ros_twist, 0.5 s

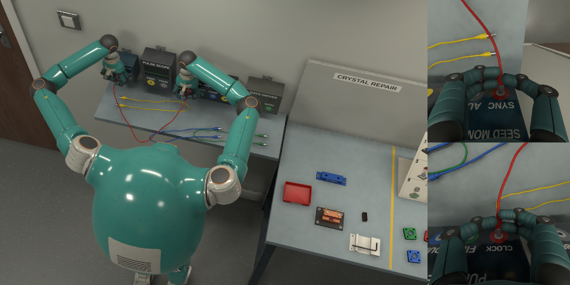R 492 4 87, 0 1 -100, -2 100 1, 2, tips 0 -11 129, 12 8 130, -12 10 130. L 495 310 87, 2 0 -100, 10 100 0, 2, tips 0 13 130, 12 -6 131, -12 -7 132. Base. Camera -660 -279 1650, 52 7 -85, 22 -97 6

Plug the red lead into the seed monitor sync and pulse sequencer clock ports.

right_twist: {linear: {x: 0.025, y: 0.001, z: 0.001}, angular: {x: 0.00, y: 0.00, z: 0.00}}
right_gripper: {position: 0.000}
right_thumb: {thumb_x: 0.000, thumb_y: 0.000, thumb_z: 0.000}
right_index: {index_x: 0.000, index_y: 0.000, index_z: 0.000}
right_middle: {middle_x: 0.000, middle_y: 0.000, middle_z: 0.000}
left_twist: {linear: {x: 0.025, y: -0.001, z: 0.001}, angular: {x: 0.00, y: 0.00, z: 0.00}}
left_gripper: {position: 0.000}
left_thumb: {thumb_x: 0.000, thumb_y: 0.000, thumb_z: 0.000}
left_index: {index_x: 0.000, index_y: 0.000, index_z: 0.000}
left_middle: {middle_x: 0.000, middle_y: 0.000, middle_z: 0.000}
cmd_vel: {linear: {x: -0.001, y: 0.000}, angular: {z: 0.001}}
